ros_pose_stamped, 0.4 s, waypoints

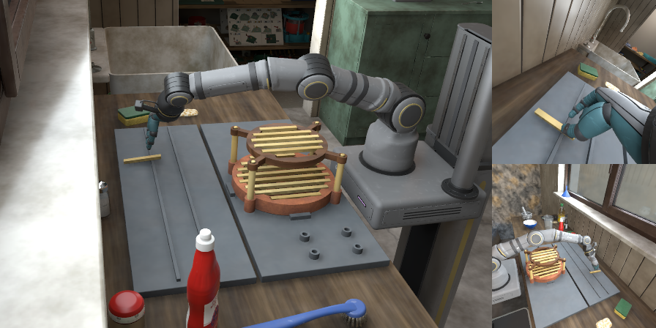R 673 -140 76, 28 8 -96, -3 -100 -9, 7, tips 13 25 105, 13 53 105, 5 36 62. Base. Camera 793 1138 779, -25 -82 -51, -97 25 6
pose: {position: {x: 0.6733, y: -0.1402, z: 0.0757}, orientation: {x: -0.989, y: 0.022, z: -0.142, w: 0.044}}
gripper: {position: 0.0069}
thumb: {thumb_x: 0.0127, thumb_y: 0.0254, thumb_z: 0.1046}
index: {index_x: 0.0129, index_y: 0.0535, index_z: 0.1051}
middle: {middle_x: 0.0050, middle_y: 0.0365, middle_z: 0.0620}
base: {forward: 0.0000, left: 0.0000, turn_left: 0.000}

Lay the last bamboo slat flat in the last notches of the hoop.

pose: {position: {x: 0.6750, y: -0.1407, z: 0.0366}, orientation: {x: -0.988, y: 0.021, z: -0.144, w: 0.046}}
gripper: {position: 0.0063}
thumb: {thumb_x: 0.0129, thumb_y: 0.0247, thumb_z: 0.1042}
index: {index_x: 0.0129, index_y: 0.0536, index_z: 0.1051}
middle: {middle_x: 0.0049, middle_y: 0.0361, middle_z: 0.0617}
base: {forward: -0.0001, left: 0.0000, turn_left: 0.000}
